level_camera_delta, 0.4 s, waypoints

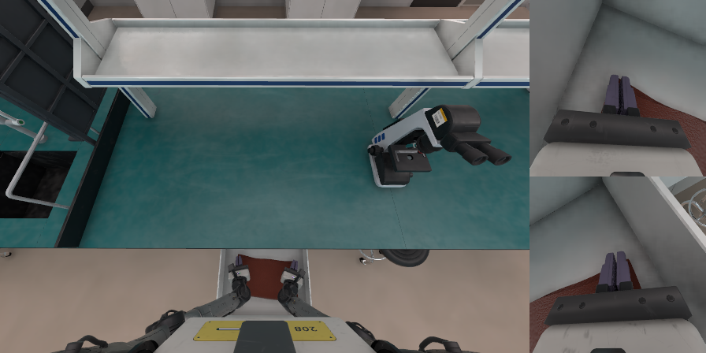R 153 1015 -92, 29 61 74, 93 -1 -36, 3. L -134 1016 -72, -15 61 78, 98 0 18, 3. Base. Head 0 69. Camera 1691, 0 93 36, 100 0 0

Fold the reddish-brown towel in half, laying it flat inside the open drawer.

R501501503500500500497 L500500506500500500503 B500500500
